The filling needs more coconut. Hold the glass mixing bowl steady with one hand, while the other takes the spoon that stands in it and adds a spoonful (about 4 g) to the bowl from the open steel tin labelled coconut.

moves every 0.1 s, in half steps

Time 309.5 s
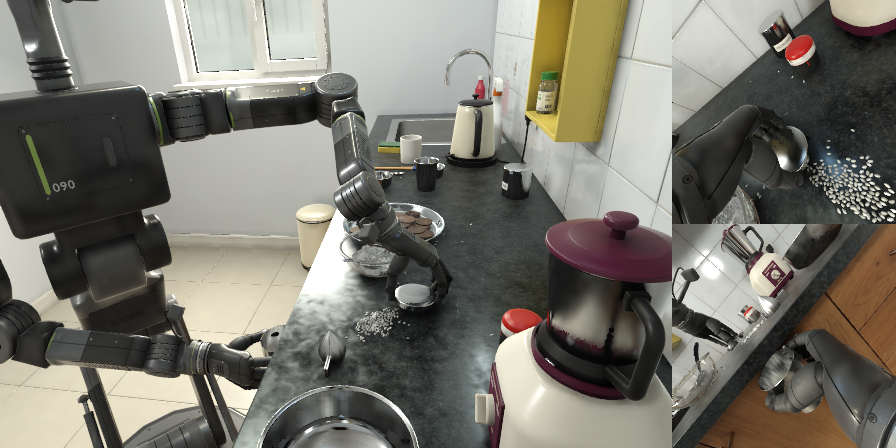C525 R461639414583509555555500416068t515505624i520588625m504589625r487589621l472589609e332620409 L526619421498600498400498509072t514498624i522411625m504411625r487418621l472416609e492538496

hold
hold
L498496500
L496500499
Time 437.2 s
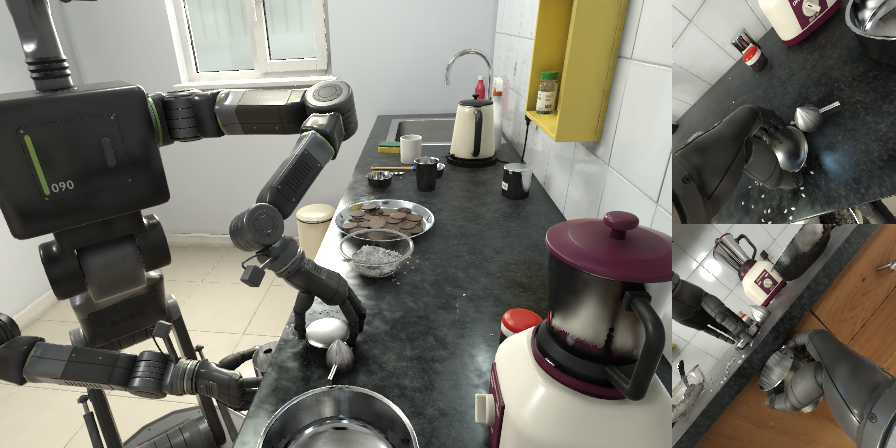C525 R459639402583509555555500416068t515506624i521588625m504589625r488590622l472589609e331617397 L484621398499600500400499509072t515498624i522411625m504411625r487418621l472416609e490539465

R498496500 L471496506500504500500
L457498507500508500500
L453498508500510500500
L453498508500512500500
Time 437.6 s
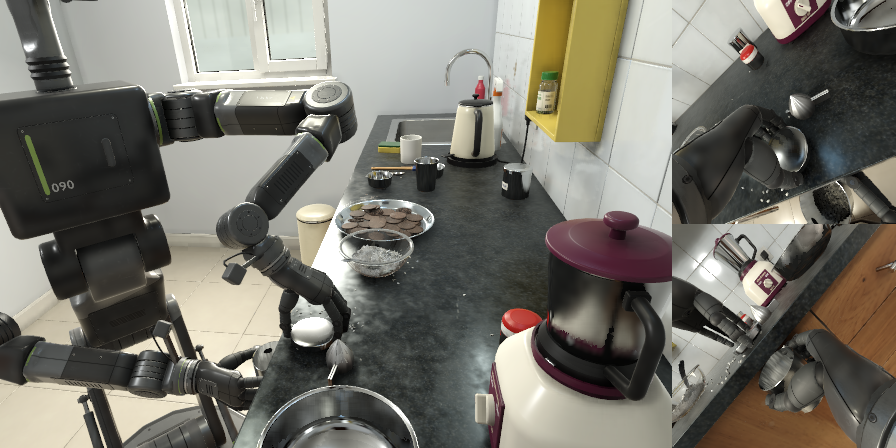C525 R459639402583509555555500416068t515506624i521588625m504589625r488590622l472589609e331617397 L477620399499600500401499514072t515498624i522411625m504411625r487418621l472416609e490539464

L463498508500512500500
L473498506500512500500
L486492501500512500500
Rt499522499r501497499 L497486497500512500500
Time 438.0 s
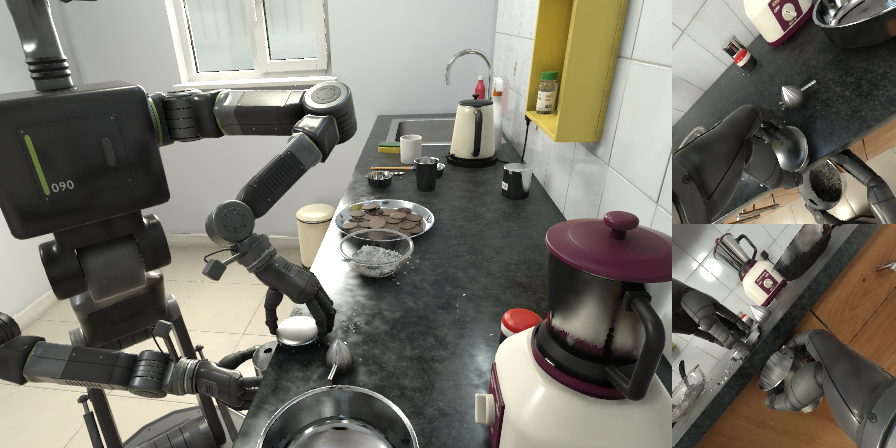C525 R459639402583509555555500416068t515506624i521588625m504589625r488590622l472589609e331617397 L471620400499600500403499523072t515498624i522411625m504411625r487418621l472416609e490539464

L506486490500512500500
L508494488500512500500
Rt501522498r501495500 L503504493500512500500
L494510499500512500500
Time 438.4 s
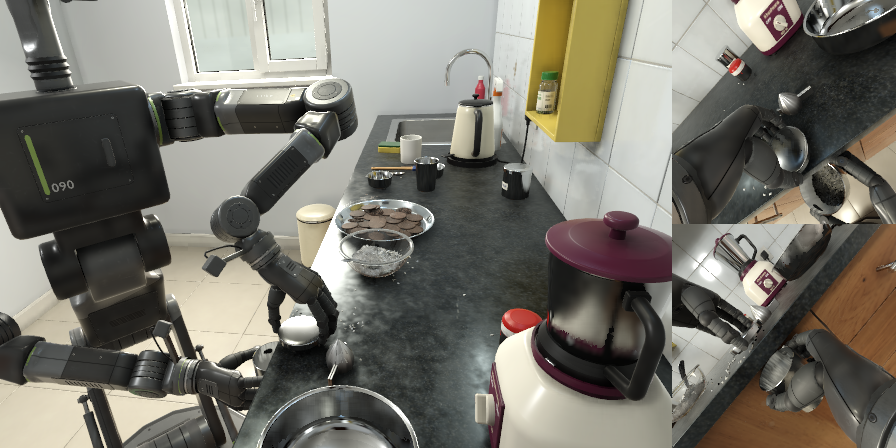C525 R459639402583509555555500416068t514506625i521588626m504589625r488590621l472589609e331617397 L473619399499600500405499530072t515498624i522411625m504411625r487418621l472416609e490538466

L488508503500510500500
L482502502498508500500
L470498504498506500500
L459498507500504500500
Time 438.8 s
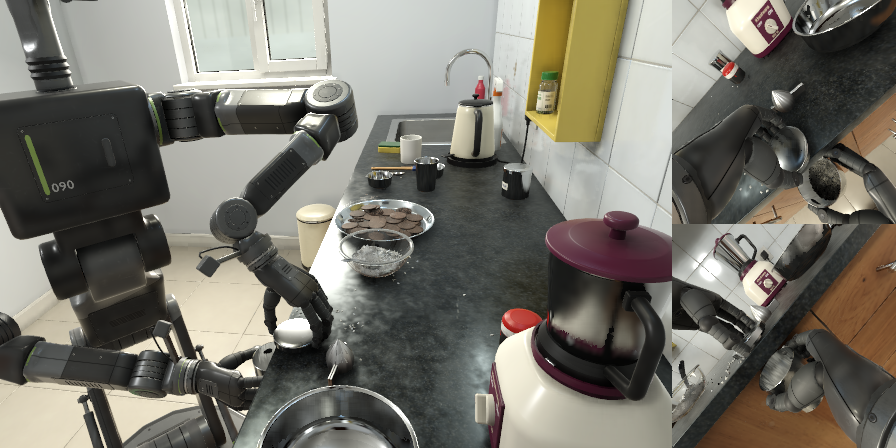C525 R459639402583509555555500416068t514506624i521588626m504589625r488590621l472589609e331617397 L469621399499600499407499537072t515498624i522411625m504411625r487418621l472416609e490539466

L453498508
Rt502522499r500496500 L453498508e492500473
L453498508
L454498506
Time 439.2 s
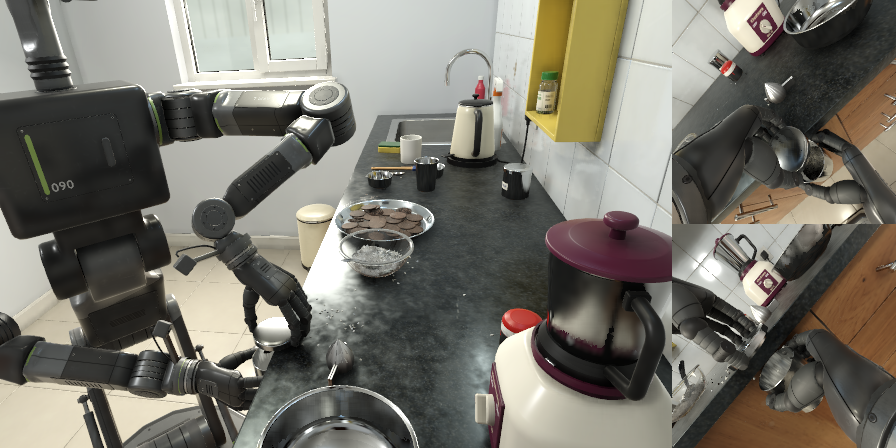C525 R459639402583509555555500416068t515506624i521588625m504589625r488590621l472589609e331617397 L460620401499600499407499538072t515498624i522411625m504411625r487418621l472416609e488539460

L461498507
L468496505
L484490501
L504486499
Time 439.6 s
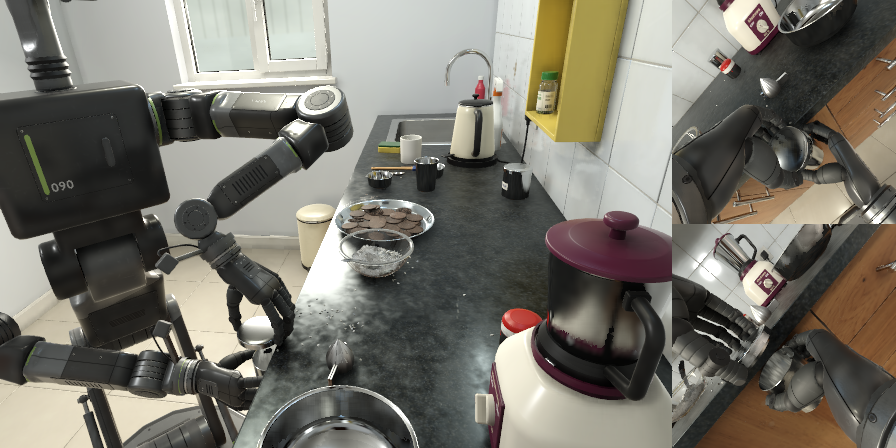C525 R459639402583509555555500416068t515506625i521588625m504589625r488590621l472589609e331617397 L454620402499600500407499537072t515498624i522411625m504411625r487418621l472416609e487540457

L526488496
L541494493
L557498490
L565498488
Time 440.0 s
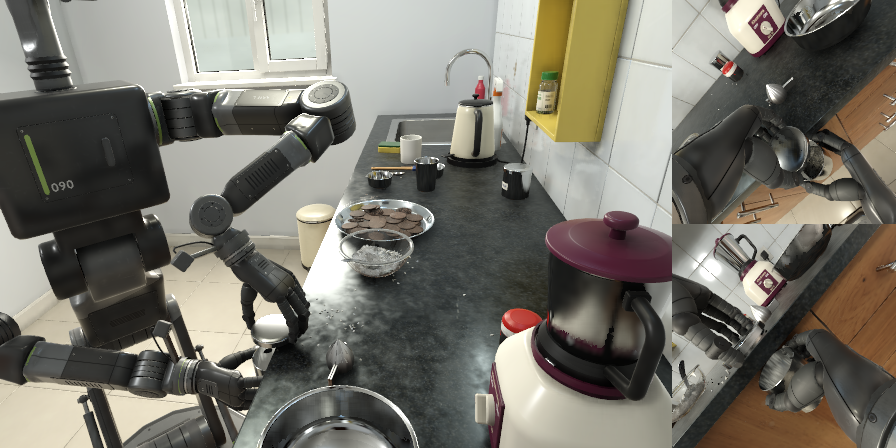C525 R459639402583509555555500416068t515506625i521588625m504589625r488590621l472589609e331617397 L460619401499600500407499537072t515498624i522411625m504411625r487418621l472416609e489538462

L561496489
L547496492
L526496496
hold
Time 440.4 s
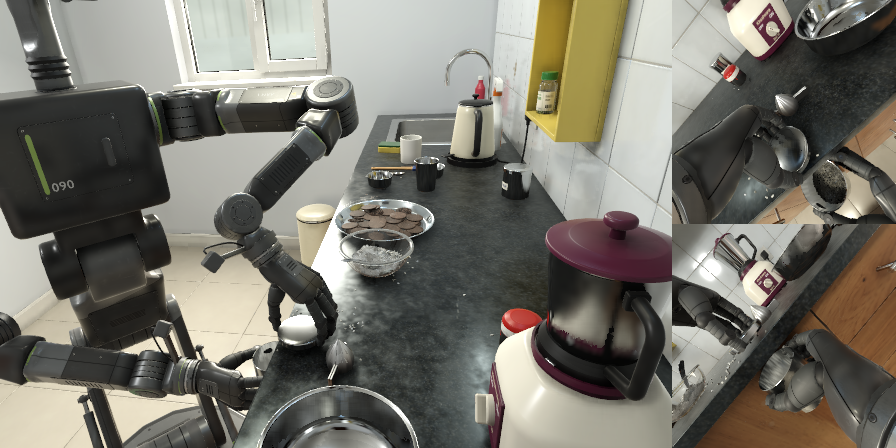C525 R459639402583509555555500416068t515506625i521588625m504589625r488590621l472589609e331617397 L472619399498600500407499537072t515498624i522411625m504411625r487418621l472416609e490537468

Rt502522499r500496500 L500498500
L498498498
hold
hold
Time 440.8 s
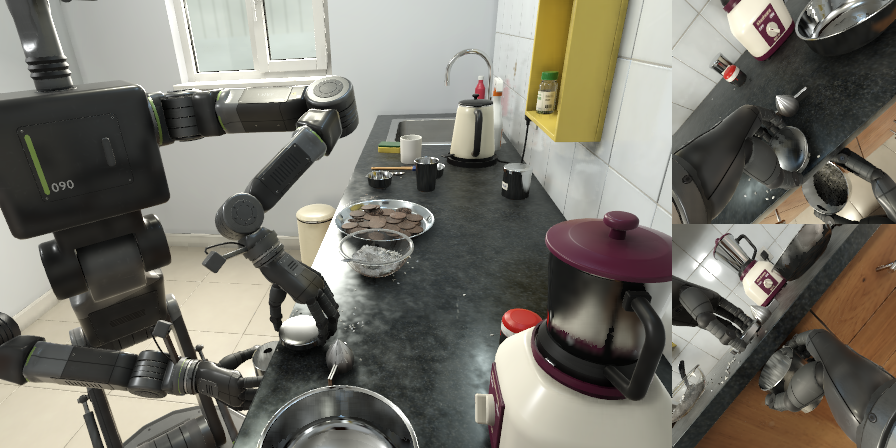C525 R459639402583509555555500416068t516506625i521588625m504589625r488590621l472589609e331617397 L473619399499600500407499538072t515498624i522411625m504411625r487418621l472416609e490537468

L496502501500502498500
L492510502
L488510503
L484504501
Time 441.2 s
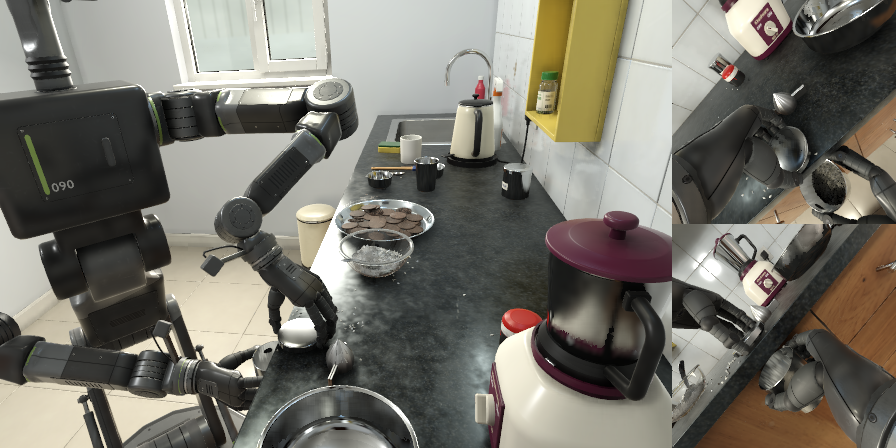C525 R459639402583509555555500416068t516506625i521588625m504589625r488589621l472589609e331617397 L472620399499600500408499538072t515498624i522411625m504411625r487418621l472416609e490538467

L474498504
L462498506
L455498508
L453498508
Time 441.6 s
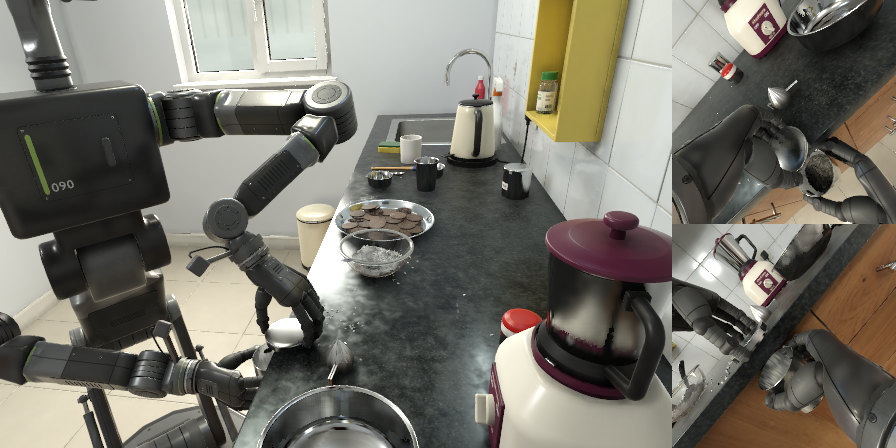C525 R459639402583509555555500416068t516506625i521588625m504589625r488589621l472589609e331617397 L465621400499600499408500538072t515498624i522411625m504411625r487418621l472416609e489539464

L453498508
L453498508
L459498507
L464498506e491502475
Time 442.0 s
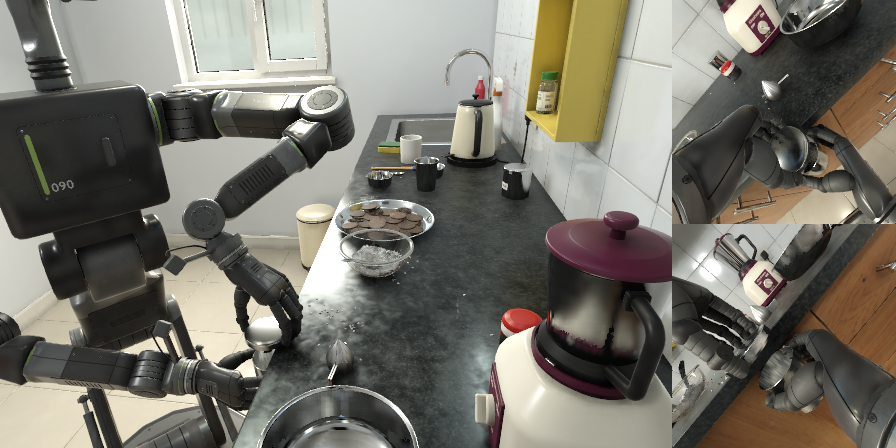C525 R459639402583509555555500416068t516506625i521588625m504589625r488589621l472589609e331617397 L456621401499600499408500538072t515498624i522411625m504411625r487418621l472416609e488541458

L480494502e495492485
L496486501e500490500
L521486502
L546492504
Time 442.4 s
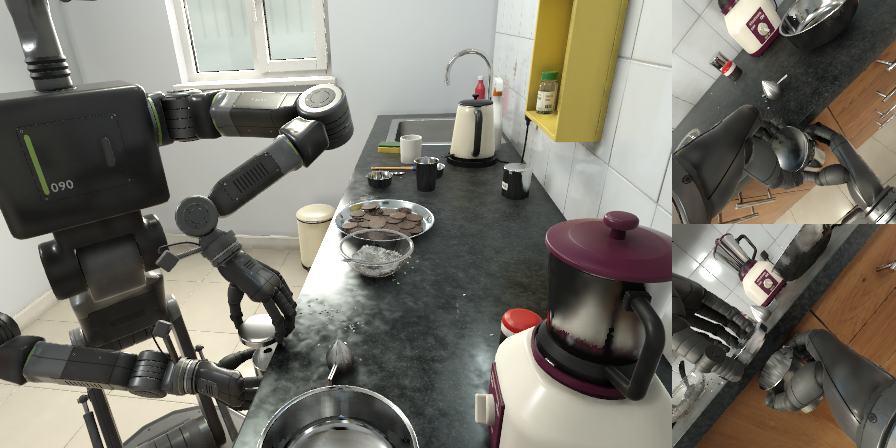C525 R459639402583509555555500416068t516506625i521588625m504589625r488589621l472589609e331617397 L456619402499600499408500538072t515498624i522411625m504411625r487418621l472416609e488539458

L569496505
L583498506
L592498507
R498498502 L592498507
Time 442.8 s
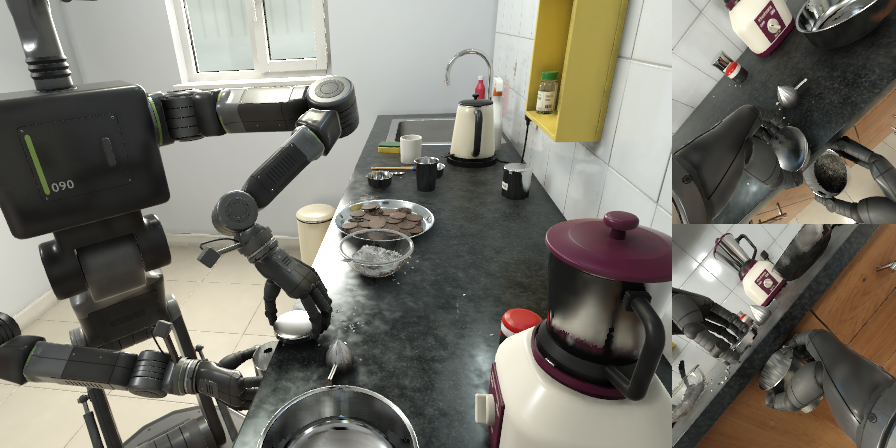C525 R459639402583509555555500416068t516506625i521588625m504589625r488589621l472589609e331617397 L470619403499600500408499538072t515498624i522411625m504411625r487418621l472416609e491537471

R497498507t500522498 L590496507
R498498511 L592496507
R499496515 L592496507
R502496518 L592496507e499494535
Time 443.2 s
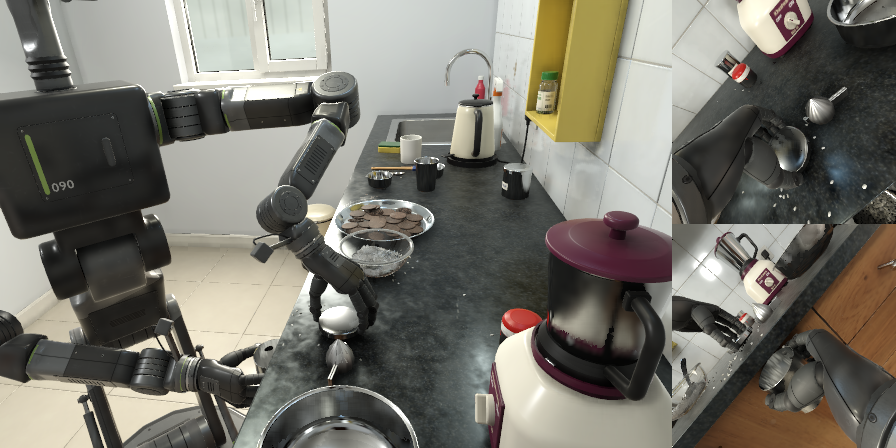C525 R459639403583509555555500416068t515506625i521588625m504589625r488590621l472589609e331618399 L490619404499600500408499538072t515498624i522411625m504411625r487418621l472416609e492536482

R502498520 L583496506e500492529
R502498520 L573496505
R501498522 L546502504
R501496522 L515508501
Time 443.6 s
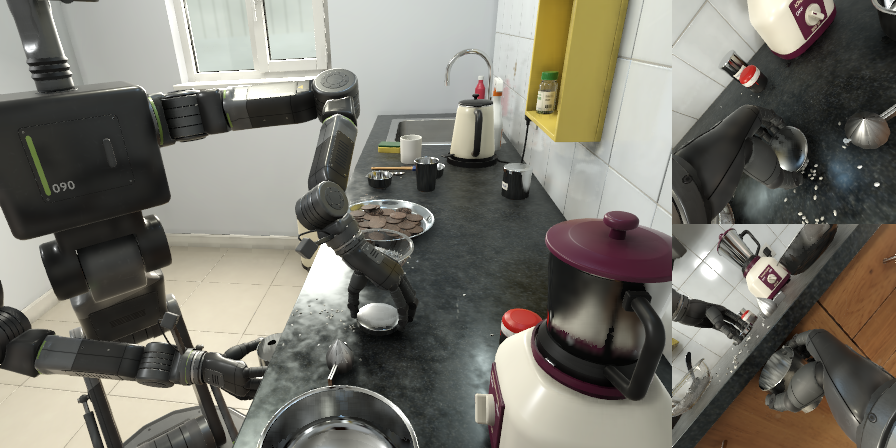C525 R460639408583509555555500416068t515506625i521588625m504589625r488590621l472589609e331619403 L508619406499600499408499538072t515498624i522411625m504411625r487418621l472416609e492536487

R500496520 L490508502
R502498520 L478502503
R502498518 L464500506
R501498516 L450498507
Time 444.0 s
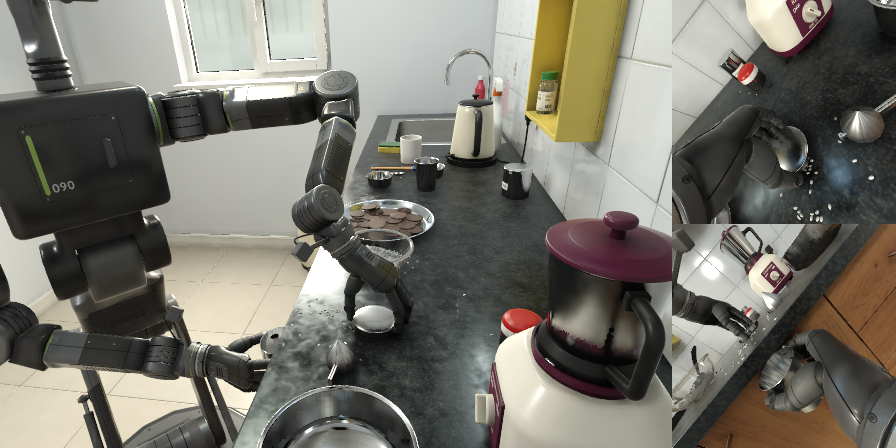C525 R461639413583509555555500416068t515506625i521588625m504589625r488590621l472589609e332620407 L504621406499600499408500538072t515498624i522411625m504411625r487418621l472416609e492537486

R499498513 L442498509
R498498509 L441498509
L440498507
L440498507
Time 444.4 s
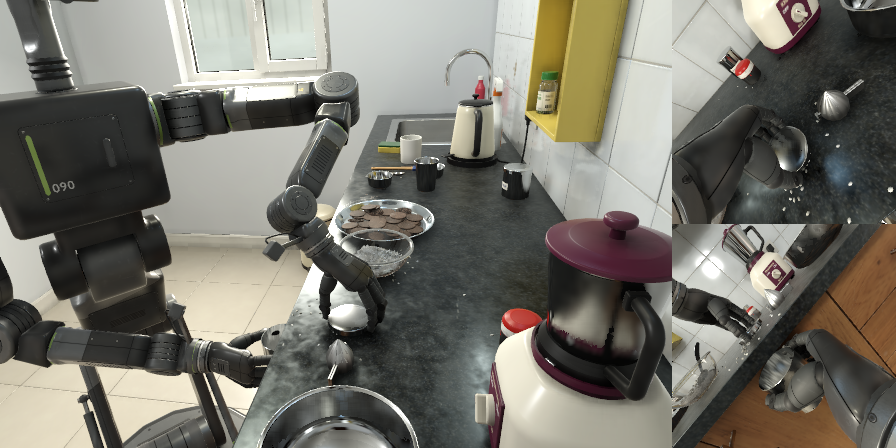C525 R461639415583509555555500416068t515506625i521588625m504589625r488590621l472589609e332620409 L494621408499600499408500538072t515498624i522411625m504411625r487418621l472416609e492537485

L448498507
L461498507500502500500
L479494505500504500500
L497488503500508500500
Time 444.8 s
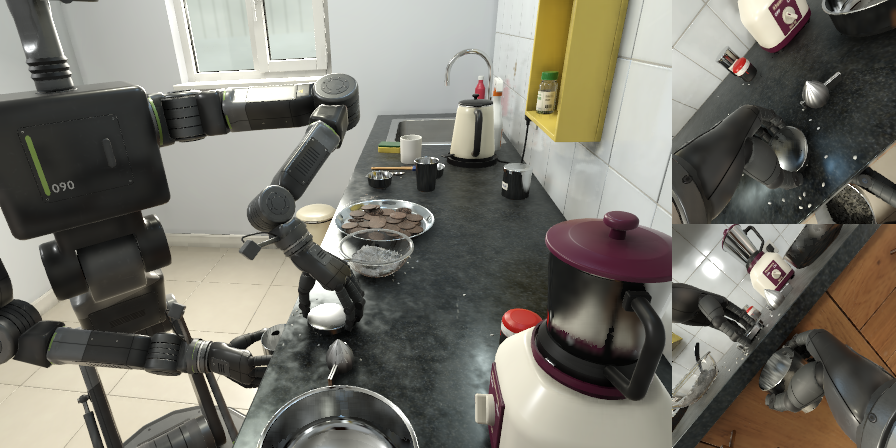C525 R461639414583509555555500416068t515506625i521588625m504589625r488590621l472589609e332620409 L484620409500600499408500540072t515498624i522411625m504411625r487418621l472416609e492538484

L518486506500510500500e498488527
L539492510500510500500e501488543
L549496516498512500500e497496550
L550498522498512500500e496504558
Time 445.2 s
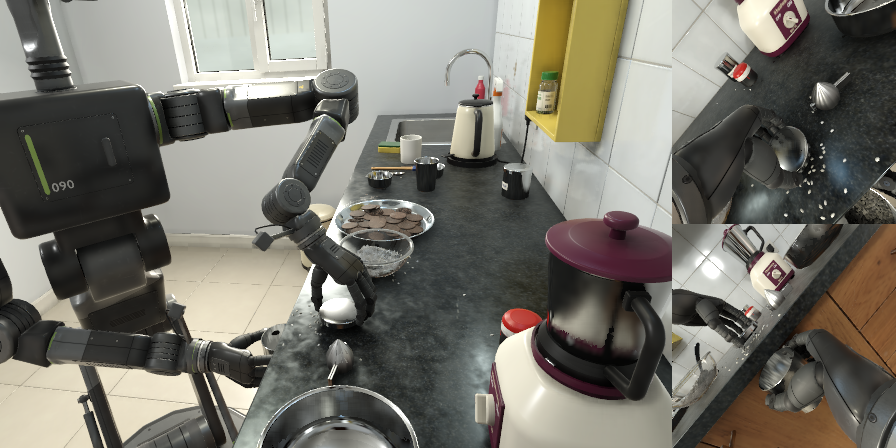C525 R461638414583509555555500416068t515506625i521588625m504589625r488590621l472589609e332620409 L491619412499600499412500547072t515498624i522411625m504411625r487418621l472416609e492536491

L537498519498508500500e496508548
R498498500 L516496509500504500500
hold
hold
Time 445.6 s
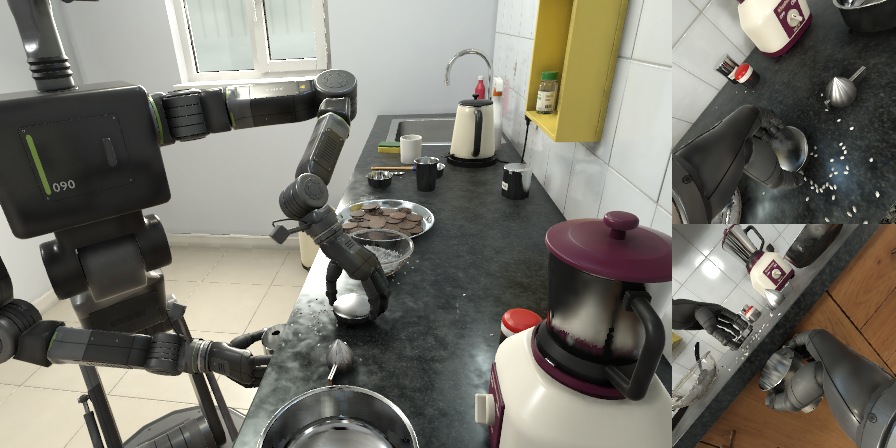C525 R461639415583509555555500416068t515506625i521588625m504589625r488590621l472589609e332620409 L496619414499600498414500550072t515498624i522411625m504411625r487418621l472416609e492537497

hold
hold
hold
L496506501500504500500
